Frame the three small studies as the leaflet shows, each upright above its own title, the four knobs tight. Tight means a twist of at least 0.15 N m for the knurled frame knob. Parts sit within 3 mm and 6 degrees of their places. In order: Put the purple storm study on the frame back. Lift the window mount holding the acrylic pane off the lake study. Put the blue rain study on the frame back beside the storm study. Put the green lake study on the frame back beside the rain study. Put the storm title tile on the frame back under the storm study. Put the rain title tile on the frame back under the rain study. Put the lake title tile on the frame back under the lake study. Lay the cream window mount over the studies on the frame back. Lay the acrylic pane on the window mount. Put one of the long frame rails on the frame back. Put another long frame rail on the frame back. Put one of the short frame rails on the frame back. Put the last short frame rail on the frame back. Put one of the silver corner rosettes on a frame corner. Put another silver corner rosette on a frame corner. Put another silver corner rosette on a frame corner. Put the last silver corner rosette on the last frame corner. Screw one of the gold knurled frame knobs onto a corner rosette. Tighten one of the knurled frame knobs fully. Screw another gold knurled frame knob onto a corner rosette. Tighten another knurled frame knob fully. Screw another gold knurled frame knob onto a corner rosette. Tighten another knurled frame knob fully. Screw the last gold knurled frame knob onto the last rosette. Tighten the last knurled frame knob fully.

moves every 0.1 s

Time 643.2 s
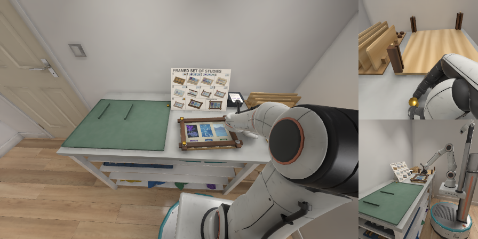C544 R606646387515576563597500477006t520547676i523584678m509564589r485561580l469560572e544534275

Rt500504499i500496499r500501500
Rt500502500i500497499m500499503r500499502l501499502
Rt500503500m500499504r500498504l501498503
Rt500502500m500500503r500499502l501499502
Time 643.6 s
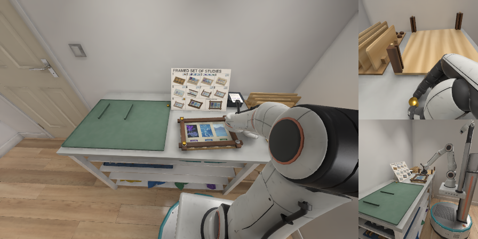C544 R606646387515577563597500476006t520547676i522585678m509563592r486560582l469558574e544534275

Rt500501500i500498500m500500499r500501499l500501500
Rt500500499i500499500m500500497r500501498l500501498
Rt500499500i500501500m500500497r500501498l500501498
Rt500498500i500502500m500501499
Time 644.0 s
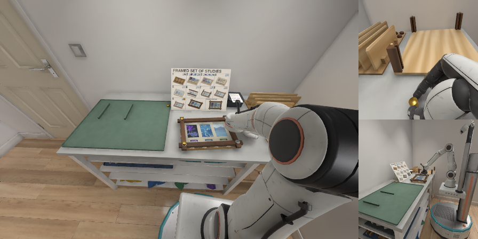C544 R606646387515577562597500477007t521546676i522586679m509563590r486560581l469559573e544534275

R500500500t500497500
Rt499494500i499505499m500500501
Rt500491500i499507499m500498507r500499502l500499502
Rt500490501m499500506r500497509l501496505
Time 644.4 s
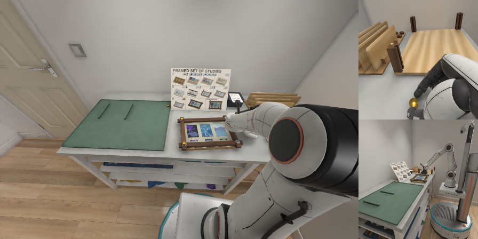C544 R606646387515577562597500477012t521543676i522589678m510564591r486561580l468559573e544534276

Rt500492501m499500507l501497508
Rt500494500m499501506r500499504l501499505
R500497499t500496500i500499500m500501505r500500503l501500503
R500494499m500500503r500500503l501500502
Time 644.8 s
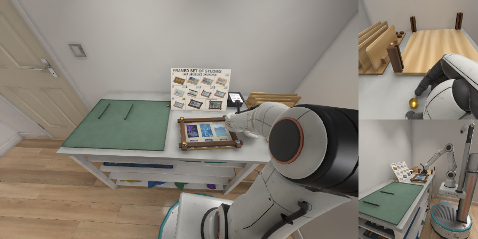C544 R606646387515577562597500477024t521533676i522595678m509563600r486558589l469556580e544534275

R500489500498499500500t500503500m500500503l500500502
R501485501496498501500t500506500r500500503l500500503
R501482501491496501500m500500503
R501482501486493501500m500499502
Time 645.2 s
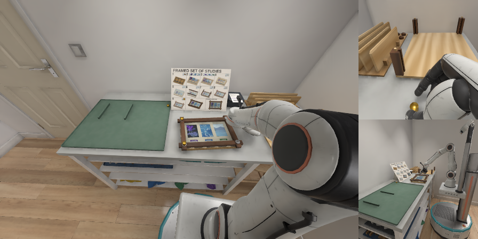C544 R606641387513581557598499480019t522538676i522594678m509563603r486558593l469556584e544533272

R501484503483490501500m500499502
R501487504481489501500
R501489503480490501500
R500489503479487501500
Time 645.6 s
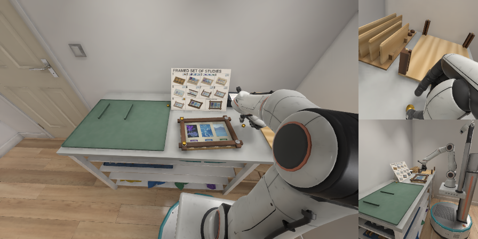C544 R606635387504594534600497495018t522539676i522594678m509562605r486558593l469556584e544533273

R499490503479483500500
R499491503482478499500
R498493501488474499500
R498494499493470499500
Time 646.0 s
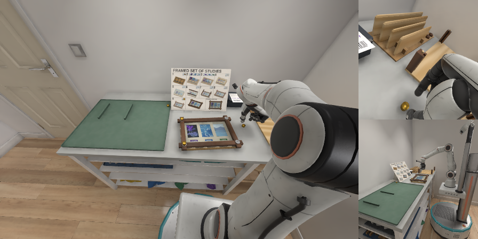C544 R605632387499600509597499526018t522539676i522594678m509562605r486558593l469556584e546534276

R498495498497468499500
R498496498500470499500
R498497498501473499500
R499497498500476499500
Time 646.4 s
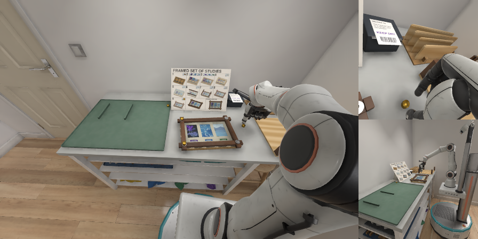C544 R604631387498600504576499565018t522539676i522594678m509562605r486558593l469556584e545533270

R499497498500478499500
R499497498500479500500
R499498498500480500500
R499498498500480500500
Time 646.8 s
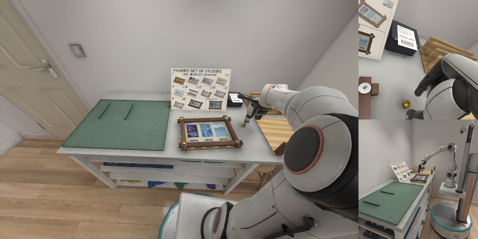C544 R603630386498600502554499584018t522539676i522594678m509562605r486558593l469556584e546533269

R499498498500480500500
R498498498500479500500
R498498498500478500500
R498498498499476500500
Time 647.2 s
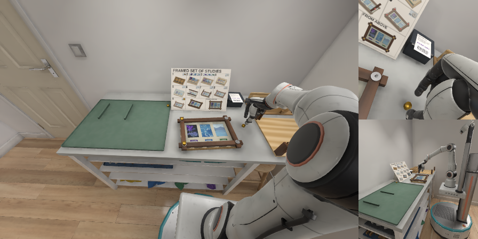C544 R602629386500600501525499597018t522539676i522594678m509562605r486558593l469556584e548533270

R498499498499478500500
R499499498500484500500
R499499498500491501500
hold
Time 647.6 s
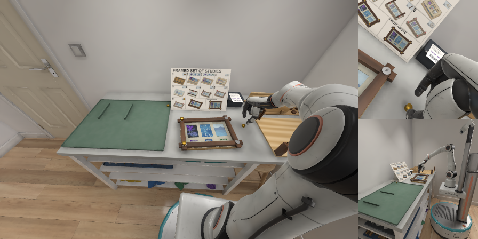C544 R602628386501600500496500600018t522539676i522594678m509562605r486558593l469556584e551534273

R500500499
hold
hold
Rt500499501i500502501m500500502
Rt499488503i500514503m499501517
